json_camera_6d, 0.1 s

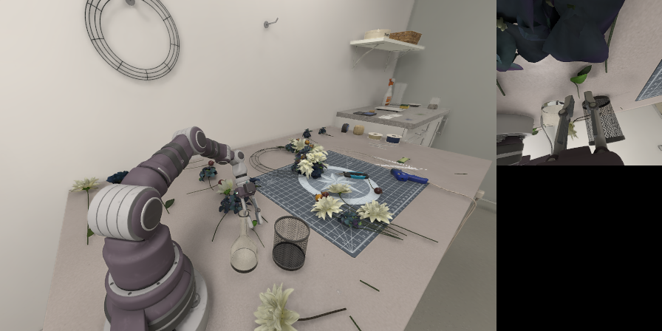R 17 157 556, 28 95 -10, 87 -21 44, 19. Camera 419, 0 -90 -43
{"arm": {"position": [0.017, 0.157, 0.556], "rotation": [-0.402, 0.213, 0.891, 0.870, -0.214, 0.444], "gripper": 0.019}}

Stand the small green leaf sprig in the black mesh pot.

{"arm": {"position": [0.017, 0.173, 0.562], "rotation": [-0.403, 0.212, 0.890, 0.870, -0.212, 0.444], "gripper": 0.019}}
